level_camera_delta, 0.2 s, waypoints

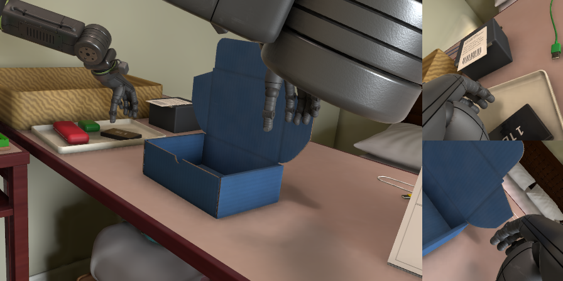R 116 138 643, 0 100 0, 57 0 82, 66, tips 13 0 104, 17 78 105, 3 79 105, -11 79 102, -23 80 90. L -195 263 1092, 4 100 -2, -42 0 -91, 72, tips 13 3 104, 18 -81 105, 3 -82 105, -11 -81 102, -23 -82 89. Base. Camera 1124, 3 27 96, 100 -10 0

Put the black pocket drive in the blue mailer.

R500500500t500500500i500500500m500500500r500500500l500500500 L500508500500500500499t500500500i500501500m500501500r500500500l500500500 B500500500
